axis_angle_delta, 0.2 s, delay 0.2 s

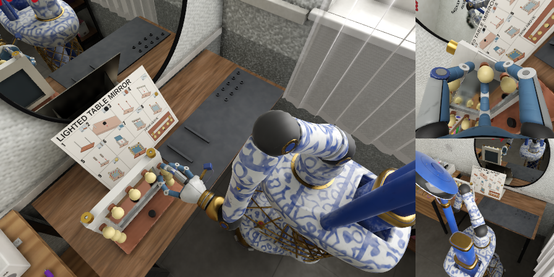R 456 352 197, 100 2 0, 0 0 -100, 43, tips 0 -30 146, 25 15 146, -26 15 146. Base. Camera 171 507 905, 30 -41 -86, -80 -60 0

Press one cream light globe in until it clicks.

position: -1.9 -0.1 0.0; rotation: -0.14 0.98 0.16 0.1; gripper: 4.4; thumb: 0.0 -0.2 0.0; index: 0.2 0.1 0.0; middle: -0.2 0.1 0.0
base: 0.0 0.0 0.0
